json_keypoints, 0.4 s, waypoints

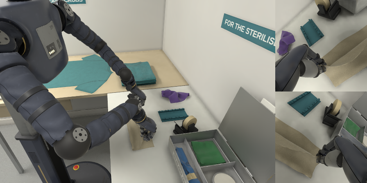R 477 -30 928, -25 1 -97, 93 30 -23, 0, tips 14 42 126, 21 54 127, 4 52 126, -13 47 122, -28 49 109. L 429 172 928, -22 -13 -97, -96 -14 23, 0, tips 14 -41 125, 22 -52 126, 4 -51 126, -13 -47 121, -27 -49 109. Base. Camera 496 -663 1611, -6 83 -56, 100 6 -1
{"right": {"points": [506.5, -31.7, 1044.6, 467.5, -33.4, 930.7, 486.0, -27.4, 926.1], "thumb": [13.8, 42.0, 125.7], "index": [21.0, 54.4, 126.6], "middle": [3.9, 52.2, 126.0], "ring": [-12.5, 46.8, 122.0], "little": [-27.7, 49.1, 109.3]}, "left": {"points": [455.0, 187.1, 1044.5, 419.4, 170.6, 930.7, 438.6, 173.4, 926.0], "thumb": [14.5, -40.7, 125.0], "index": [21.8, -52.3, 126.2], "middle": [4.4, -50.5, 125.9], "ring": [-12.9, -47.5, 121.2], "little": [-27.1, -49.2, 109.5]}, "base": [0.0, 0.0, 0.000]}

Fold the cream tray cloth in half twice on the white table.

{"right": {"points": [467.1, -41.5, 1066.9, 440.1, -39.9, 949.5, 459.0, -33.8, 947.0], "thumb": [15.5, 56.9, 121.1], "index": [20.1, 43.9, 122.9], "middle": [4.6, 48.7, 124.8]}, "left": {"points": [416.7, 178.6, 1067.5, 392.9, 164.7, 950.3, 412.5, 167.4, 947.7], "thumb": [15.6, -52.9, 120.8], "index": [20.9, -44.8, 123.3], "middle": [4.6, -46.7, 124.0], "ring": [-12.8, -47.3, 121.1], "little": [-27.0, -49.2, 109.5]}, "base": [0.1, 0.0, 0.000]}
